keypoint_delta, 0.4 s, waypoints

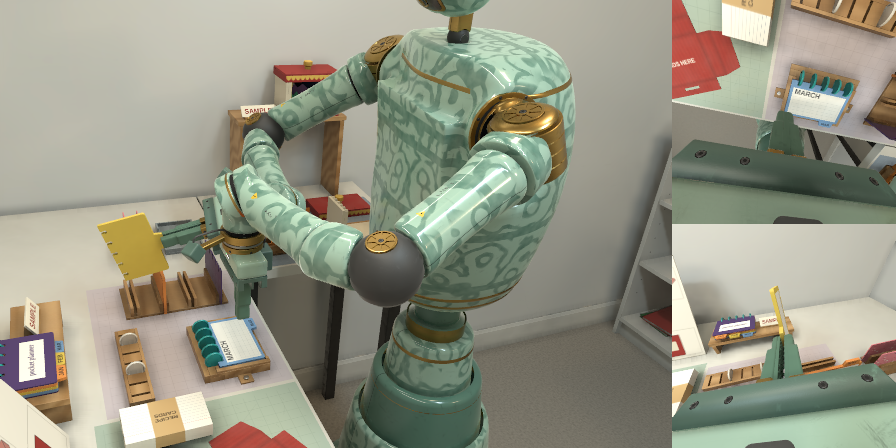R -258 557 1020, -94 29 -20, -25 -17 95, 4. L -108 608 885, 1 100 0, -40 0 92, 0. Base. Camera 1546, 3 44 90, 100 -8 0

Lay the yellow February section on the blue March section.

R564547502499466479498453463 L500500500498500504502500496 B500500500
